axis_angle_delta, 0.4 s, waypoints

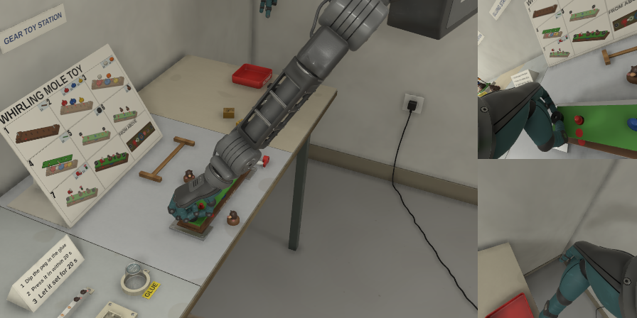R 560 25 200, -1 32 -95, 74 -64 -23, 72, tips 15 -12 123, 16 105 124, 6 44 75, -10 40 66. L 149 792 23, 0 0 -100, -65 -76 0, 10, tips 20 -30 107, 17 -64 108, 6 -45 63, -10 -43 56. Base. Camera -514 1403 862, 52 -61 -59, -75 -66 1

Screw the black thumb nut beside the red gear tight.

right position: 0.0 0.0 0.0; gripper: 7.2; thumb: 0.0 0.0 0.0; index: 0.0 0.0 0.0; middle: 0.0 0.0 0.0; ring: 0.0 0.0 0.0
left rotation: 0.13 -0.06 -0.99 0.5; gripper: 1.1; thumb: 0.0 0.2 0.0; index: 0.0 -0.2 0.0; middle: 0.0 0.1 0.1; ring: 0.0 0.0 0.0
base: 0.0 0.0 0.0
